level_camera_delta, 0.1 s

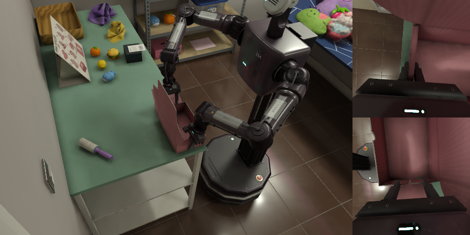R 17 1143 1113, 10 96 -27, -92 -2 -40, 61. L 121 1209 876, -27 95 -12, -40 0 92, 14. Base. Camera 2015, 3 75 66, 100 -4 0

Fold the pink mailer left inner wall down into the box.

R502491503502501498503 L500505499499501500490 B500500500
